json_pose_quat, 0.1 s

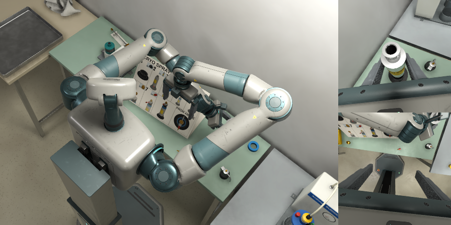R 360 -46 467, 0 0 -100, 0 -100 0, 128. L 589 -223 200, 39 -57 -72, -82 -57 0, 57. Base. Camera -309 -488 1761, 41 30 -86, 67 -74 7
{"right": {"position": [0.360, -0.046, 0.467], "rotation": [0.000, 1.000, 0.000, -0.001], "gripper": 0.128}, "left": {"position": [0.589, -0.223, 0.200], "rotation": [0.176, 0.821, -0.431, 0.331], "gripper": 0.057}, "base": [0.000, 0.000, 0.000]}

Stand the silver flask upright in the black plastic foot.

{"right": {"position": [0.359, -0.046, 0.467]}, "left": {"position": [0.589, -0.223, 0.195], "gripper": 0.044}}
